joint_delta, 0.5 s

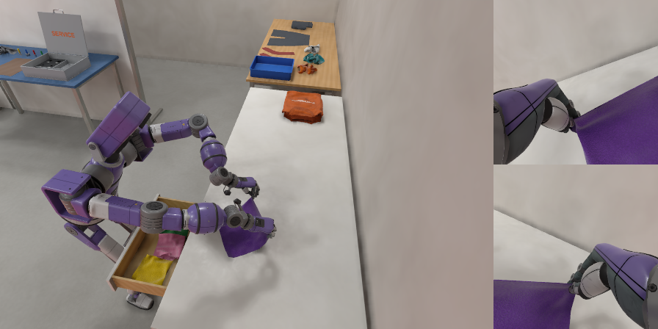R joints 121 4 -113 38 -87 25 -141, 777 27 917, 19 30 -94, 96 13 24, 0, tips 15 43 124, 22 49 125, 7 49 126, -13 47 122. L joints 130 34 -116 94 41 -76 112, 664 202 918, 29 9 -95, -77 -57 -29, 0, tips 4 -53 120, 20 -41 122, 9 -58 129, -12 -47 122. Torso joints 376. Base. Camera 869 -733 1956, -19 73 -66, 96 27 2

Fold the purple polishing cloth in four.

R498486457496435449631500t505535480i497477488m498488494r500501500 L491497494482467507506500t515474486i498514491m496520489r500500500 B500500500
